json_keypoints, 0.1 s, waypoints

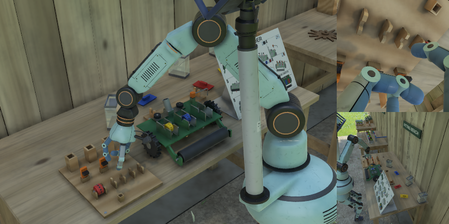R 339 415 89, 1 29 -96, 1 96 29, 50, tips 0 28 103, 31 18 147, -31 18 147. Base. Camera -697 1004 1054, 66 -52 -55, -64 -77 -4
{"arm": {"points": [338.4, 380.2, 203.8, 338.7, 381.5, 78.7, 339.4, 448.9, 99.3], "thumb": [0.0, 28.3, 102.6], "index": [30.6, 17.8, 146.5], "middle": [-31.4, 17.8, 146.5]}, "base": [0.0, 0.0, 0.000]}

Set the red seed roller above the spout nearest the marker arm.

{"arm": {"points": [331.7, 459.9, 184.7, 332.0, 462.2, 59.6, 332.1, 529.5, 80.8], "thumb": [0.0, 28.3, 102.9], "index": [30.8, 18.1, 146.6], "middle": [-31.6, 17.8, 146.5]}, "base": [0.0, -0.1, 0.000]}
